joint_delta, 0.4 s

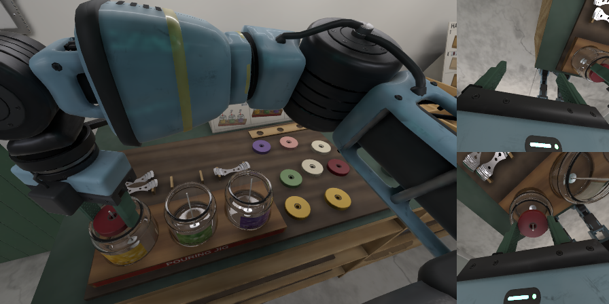R joints 136 -4 -88 87 106 -92 116, 410 110 130, -1 0 -100, -42 -91 0, 55. L joints 139 63 -79 119 -69 109 -120, 405 302 192, 0 1 -100, -1 -100 -1, 98. Torso joints 358. Base. Head -16 42. Camera 211 -23 405, 71 -20 -68, -28 -96 0

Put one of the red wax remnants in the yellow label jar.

R500500500500500500500515 B500500500 E501500
